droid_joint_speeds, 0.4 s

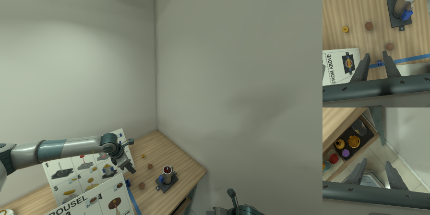R joints 16 59 -59 132 -153 68 76, 407 -258 782, 33 16 -93, -11 -97 -21, 56. L joints 75 54 -92 120 -110 66 19, 544 208 932, 18 -23 -96, -78 -63 1, 38. Torso joints 792. Base. Camera 146 6 1547, 89 5 -45, 6 -100 0

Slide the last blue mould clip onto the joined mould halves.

[0.00, 0.00, 0.00, 0.00, 0.01, 0.00, 0.00, 0.56, -0.11, 0.16, -0.11, 0.09, -0.16, -0.15, -0.01, 0.70, -0.002, 0.000, 0.000, 0.000]
